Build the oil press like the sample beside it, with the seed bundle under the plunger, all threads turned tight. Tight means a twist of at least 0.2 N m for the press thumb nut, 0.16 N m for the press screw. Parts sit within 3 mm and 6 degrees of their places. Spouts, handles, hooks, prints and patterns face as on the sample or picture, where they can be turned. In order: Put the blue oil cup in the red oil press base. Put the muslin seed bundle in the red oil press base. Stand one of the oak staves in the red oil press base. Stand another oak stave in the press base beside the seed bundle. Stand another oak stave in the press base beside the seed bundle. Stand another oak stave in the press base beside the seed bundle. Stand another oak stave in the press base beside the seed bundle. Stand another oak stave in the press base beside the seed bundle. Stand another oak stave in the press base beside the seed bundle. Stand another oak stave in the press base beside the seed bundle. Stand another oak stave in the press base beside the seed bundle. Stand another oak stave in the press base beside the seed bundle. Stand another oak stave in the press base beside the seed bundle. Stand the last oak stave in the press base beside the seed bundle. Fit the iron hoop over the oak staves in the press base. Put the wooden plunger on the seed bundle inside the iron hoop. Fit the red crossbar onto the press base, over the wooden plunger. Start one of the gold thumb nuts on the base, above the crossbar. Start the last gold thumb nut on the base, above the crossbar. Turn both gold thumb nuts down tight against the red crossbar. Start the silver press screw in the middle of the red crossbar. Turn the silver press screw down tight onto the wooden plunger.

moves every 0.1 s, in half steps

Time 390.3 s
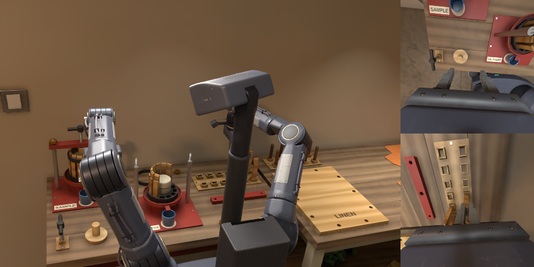C528 R548724627500600499470500595007e593667563 L437700526500600500595500530062e454638449

R479444476501502502500
R457442459501506502500
R435446438499508503500
R422454425499508503500
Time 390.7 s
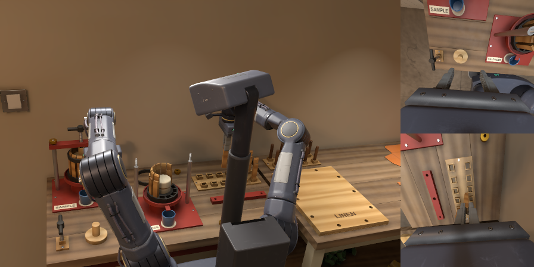C528 R541714621499600500473500596007e590661559 L437700525500600500595500530062e455638449

R417456421499508503500
R417454421499510506500e476478483
R417454421499510506500e474482486
R420454422498508504500
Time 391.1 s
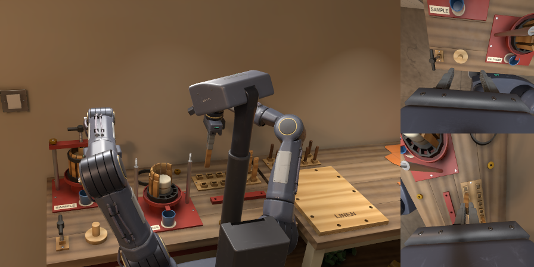C528 R521703602496600500480499598007e585655554 L437700525500600500595500530062e454638449

R419454420498508504500
R424454417499510506500
R429454413499510506500
R436456410501508504500
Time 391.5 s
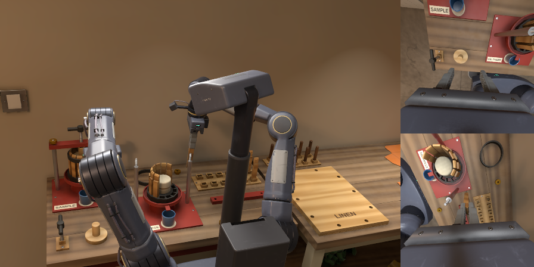C528 R504693584493600500487499599007e577651550 L437700525500600500595500530062e454638449

R440456405498508504500
R443462403498510504500
R446478404498510504500
R454506418499506503500e480494489
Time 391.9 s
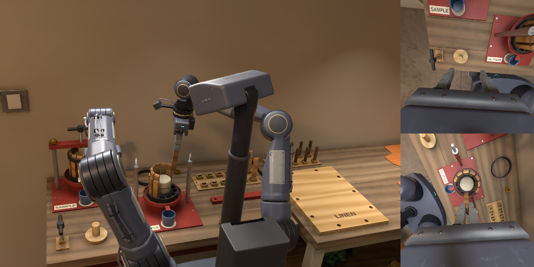C528 R493686566490600500493500600007e570647545 L437700525500600500595500530062e454638449

R465540442499502503500e489502502
R479568469
R487580487
R492574496
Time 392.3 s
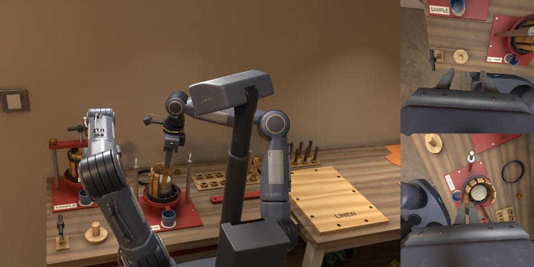C528 R485699555489599499495500600007e569648546 L437700526500600500595500530062e454638449

R497558499
R501536502
R501514502
hold
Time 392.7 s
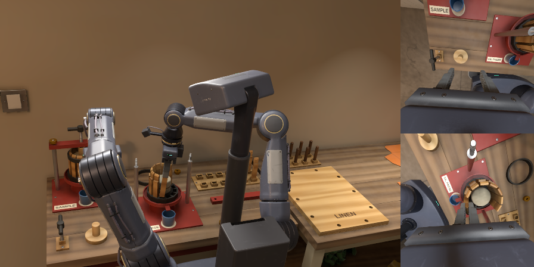C528 R484707556489599499495500600007e568649547 L437700525500600500595500530062e454638449

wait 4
R503498498
hold
hold
hold
R502504499
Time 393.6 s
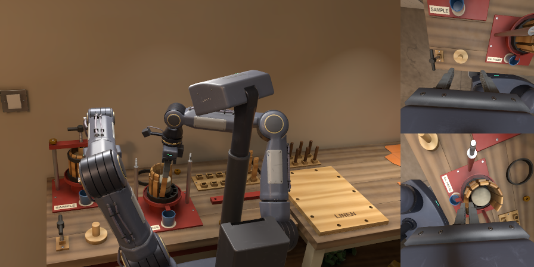C528 R484708556489599499495500600007e569649547 L437700525500600500595500530062e454638449

R502508499
R503508498
R506502498
R509500499
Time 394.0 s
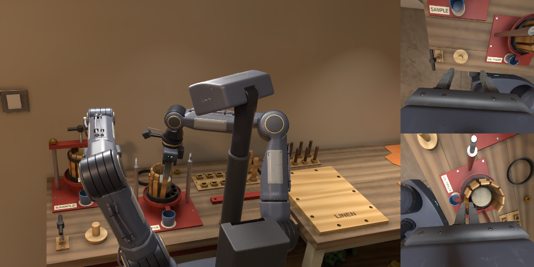C528 R485709555489599499495500600007e569649547 L437700525500600500595500530062e454638449

R509500499
R503504498501502494500
R496508498501502487500
R492512498500500486500
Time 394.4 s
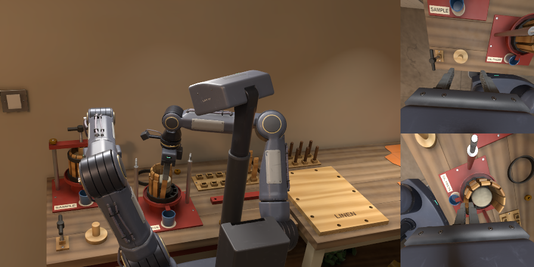C528 R484710555494600500496500600007e567649548 L437700525500600500595500530062e454638449

R492514498501500487500
R492514498502500492500
R494514499501500494500
hold
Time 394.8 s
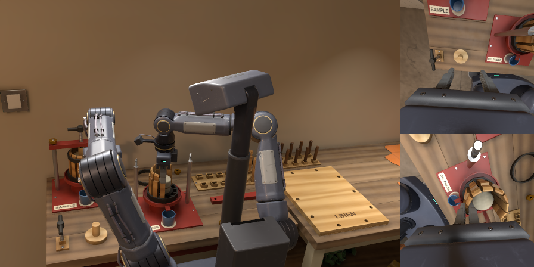C528 R482713555500600500496500600007e560651549 L437700525500600500596500530062e454638449

hold
hold
R501500497500500500510
hold
hold
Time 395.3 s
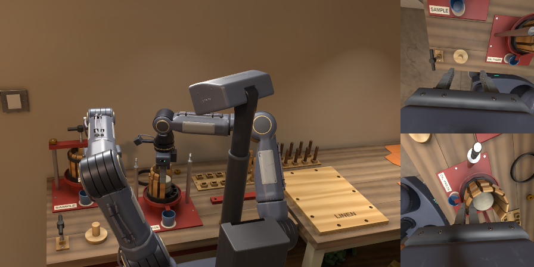C528 R482713555501600500496500600007e560651549 L437700525500600500595500530062e454638449

hold
R502500499
hold
R502488499
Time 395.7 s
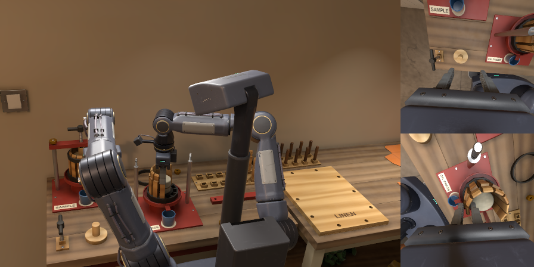C528 R482714555501600500496500600017e560651549 L437700525500600500595500530062e454638449

R502470499
R504448499
R508426502
R522420514500498500507e513494494
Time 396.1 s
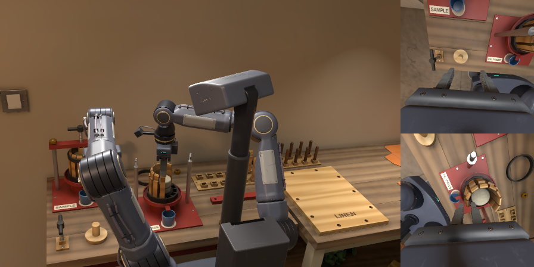C528 R483703556500600500496500600017e560650547 L437700525500600500595500530062e454638449

R543426531500496500500
R567446549500494500500
R587464559500492500500
R598482569500492500500
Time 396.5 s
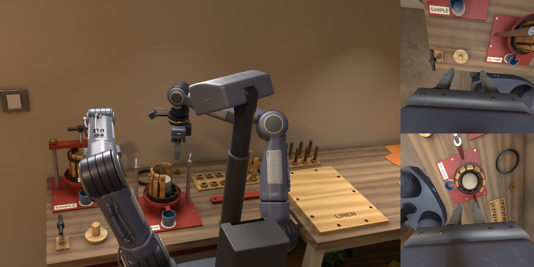C528 R493692563500600500492500600024e570648546 L437700525500600500595500530062e454638449

R601496574500492500500
R600508572500490500500
R595516568500490500500
R598522569502492499500
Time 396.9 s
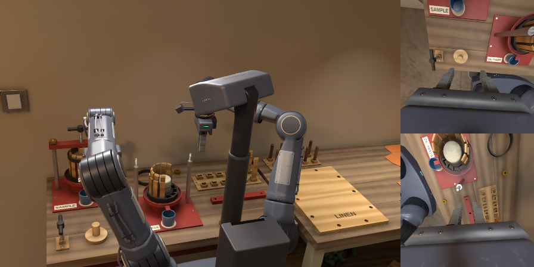C528 R517692582500600500484500599024e585647544 L437700525500600500595500530062e454638449

R595528568502492499500e550510499
R597530572500490500500
R596530570500490500500
R595528568502492499500
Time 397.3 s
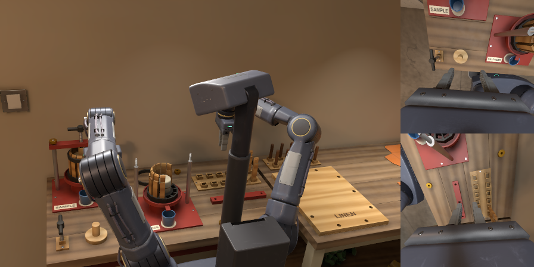C528 R535698595500600499478501598024e595650544 L437700526500600500595500530062e454638449

R594528567502492499500
R591534566500490500500
R583542562500490500500
R566548547
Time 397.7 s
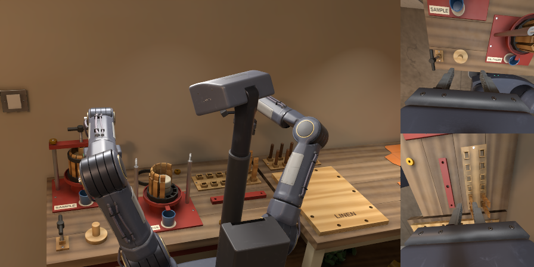C528 R557707611500600499471501596024e600654547 L437700525500600500595500530062e454638449

R542554529502498499500
R522558514
R509562503e515516511
R504558499
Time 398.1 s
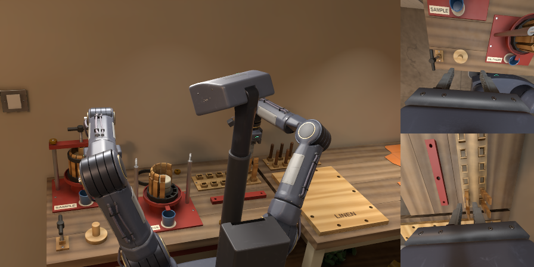C528 R563719616500600500470500595024e604657549 L437700525500600500595500530062e454638449

R499548498
R499532498
hold
hold
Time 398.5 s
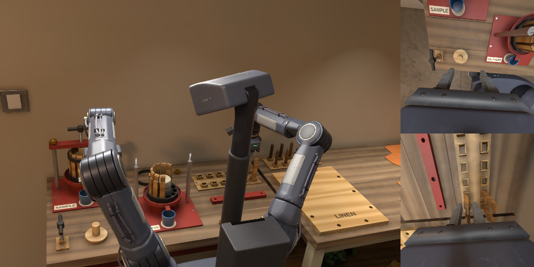C528 R563727616500600500470500595024e605659550 L437700526500600500595500530062e454638449

hold
hold
hold
R499498498
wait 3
R499500498500500500476
hold
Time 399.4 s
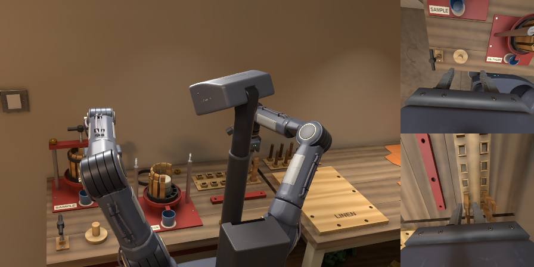C528 R563727616500600500470500595024e605659550 L437700525500600500595500530062e454638449

R501498497
hold
hold
hold
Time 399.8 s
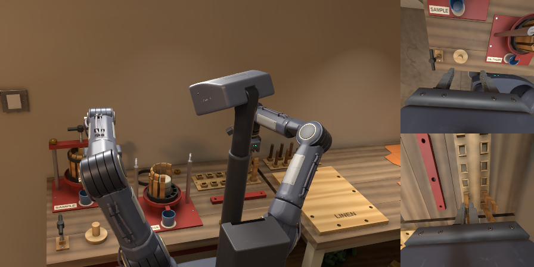C528 R563727616500600500470500595007e605659550 L437700525500600500595500530062e454638449

R499488498
R499468498
R492454488500498500500
R479450469
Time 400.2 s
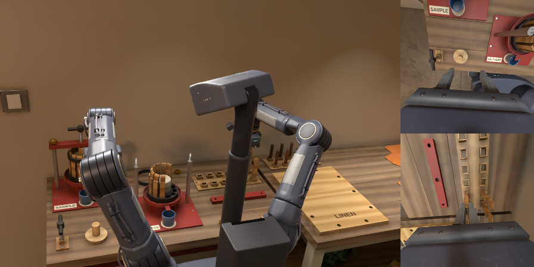C528 R562720614500600500469500595007e604657549 L437700526500600500595500530062e454638449

R458454442499494503500
R436466418498492504500
R426474403498490504500
R423476398498490504500
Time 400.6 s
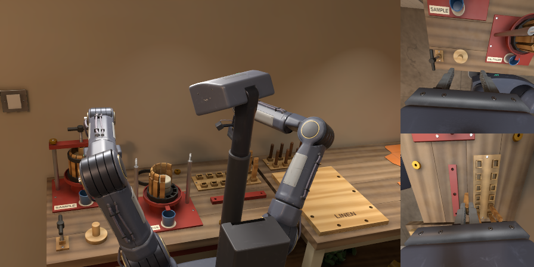C528 R548713597498600499463500593007e602650541 L437700525500600500595500530062e454638449

R424476399498490504500
R421476399498490504500e490484478
R419476403496490505500
R412476410496490505500
